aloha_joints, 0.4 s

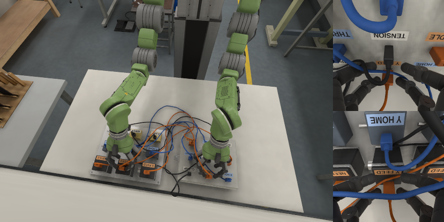R joints 5 54 -12 69 153 97 57, 782 -247 925, 50 0 -87, 1 100 0, 36, tips 18 -26 131, 18 26 131, -18 22 146, -18 -22 146. L joints -10 41 11 59 146 96 70, 763 96 914, 50 -1 -87, 1 100 -1, 36, tips 18 26 130, 18 -26 131, -18 -21 147, -18 21 147. Torso joints 680. Base. Camera 864 -43 1580, -46 -9 -89, -14 99 -3
[-0.176, 0.710, 0.189, 1.026, 2.555, 1.680, 1.228, 0.29, 0.018, 0.026, 0.130, 0.018, -0.026, 0.131, -0.018, -0.021, 0.147, -0.018, 0.021, 0.147, 0.082, 0.949, -0.210, 1.202, 2.662, 1.696, 0.990, 0.28, 0.018, -0.026, 0.131, 0.018, 0.026, 0.131, -0.018, 0.022, 0.146, -0.018, -0.022, 0.146, 0.680, 0.000, 0.000, 0.000]

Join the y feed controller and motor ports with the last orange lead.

[-0.180, 0.733, 0.199, 1.012, 2.530, 1.708, 1.213, 0.29, 0.018, 0.026, 0.131, 0.018, -0.026, 0.131, -0.018, -0.022, 0.147, -0.018, 0.021, 0.147, 0.066, 0.970, -0.196, 1.197, 2.608, 1.738, 0.965, 0.28, 0.018, -0.026, 0.131, 0.018, 0.026, 0.131, -0.018, 0.022, 0.146, -0.018, -0.022, 0.147, 0.680, 0.000, 0.000, 0.000]
